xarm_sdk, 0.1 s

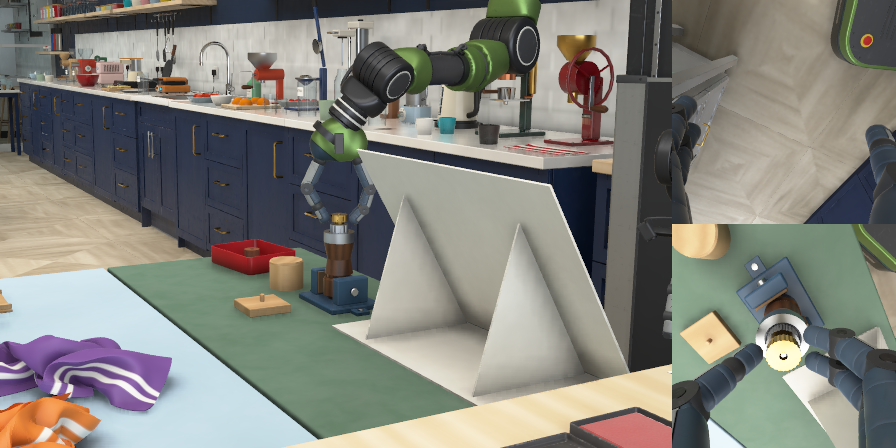R 588 -313 949, -2 0 -100, -63 77 2, 32, tips 0 -25 145, 12 23 147, -12 24 147. L 477 221 849, 0 0 -100, -100 0 0, 126, tips 0 75 145, 12 -74 147, -12 -74 147. Base. Camera 1747 592 1204, -77 -61 -18, -62 79 0
right.set_servo_cartesian([588.5, -312.7, 949.2, 179.1, -0.7, -140.7])
right.set_gripper_position(214)
right.move_thumb(0.0, -25.2, 145.3)
right.move_index(11.5, 23.5, 146.9)
right.move_middle(-11.5, 23.7, 146.5)
left.set_servo_cartesian([476.7, 221.1, 849.4, 179.9, 0.0, -90.0])
left.set_gripper_position(850)
left.move_thumb(0.0, 75.2, 145.4)
left.move_index(11.5, -74.1, 146.5)
left.move_middle(-11.5, -74.1, 146.5)
base.move(0.0, 0.0, 0.0)

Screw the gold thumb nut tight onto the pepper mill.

right.set_servo_cartesian([589.8, -313.6, 950.4, 180.0, 0.0, -111.1])
right.set_gripper_position(213)
right.move_thumb(0.0, -25.0, 145.2)
right.move_index(11.5, 23.6, 146.9)
right.move_middle(-11.5, 23.0, 146.5)
left.set_servo_cartesian([476.8, 220.9, 849.4, 180.0, 0.0, -90.0])
base.move(0.0, -0.1, 0.0)
